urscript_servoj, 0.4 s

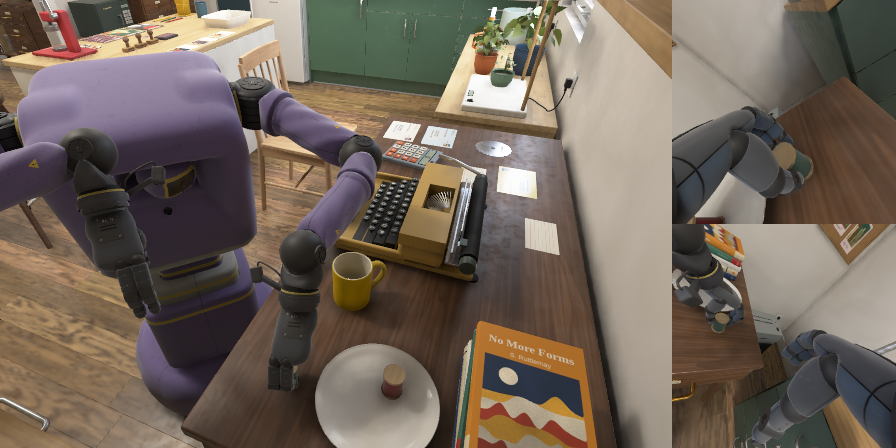R joints 111 21 -81 112 63 -98 87, 534 -35 943, 0 0 -100, 100 0 0, 83, tips 17 -11 104, 26 92 107, 7 92 107. L joints 94 34 -86 85 66 -53 27, 671 135 792, 0 -1 -100, -87 50 -1, 31, tips 17 -15 106, 26 -62 107, 7 -62 107. Torso joints 184. Camera 1016 72 1372, -72 32 -62, 41 91 0
servoj([1.9376, 0.3585, -1.4062, 1.9465, 1.0955, -1.7148, 1.5110]) # right
rq_move(0) # right
set_thumb([0.017, -0.011, 0.104]) # right
set_index([0.026, 0.092, 0.107]) # right
set_middle([0.007, 0.092, 0.107]) # right
servoj([1.6415, 0.5932, -1.4993, 1.4825, 1.1578, -0.9216, 0.4657]) # left
rq_move(160) # left
set_thumb([0.017, -0.015, 0.106]) # left
set_index([0.026, -0.062, 0.107]) # left
set_middle([0.007, -0.062, 0.107]) # left
set_torso([0.184])

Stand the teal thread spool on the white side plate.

servoj([1.6552, 0.5974, -1.4907, 1.4907, 1.1698, -0.9392, 0.4625]) # left
rq_move(212) # left
set_thumb([0.018, -0.027, 0.104]) # left
set_index([0.026, -0.056, 0.105]) # left
set_middle([0.007, -0.059, 0.106]) # left
